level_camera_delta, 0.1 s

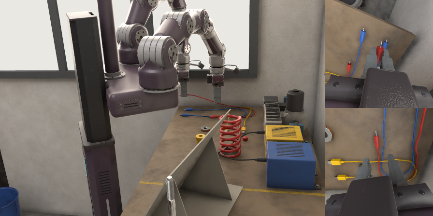R 215 572 1618, 0 100 0, 6 0 100, 38. L 68 570 1714, -1 100 0, 4 0 100, 13. Base. Camera 1450, -2 35 94, 100 7 0

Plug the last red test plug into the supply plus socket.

R488517501500504499486 L500500500500500500488 B500500500
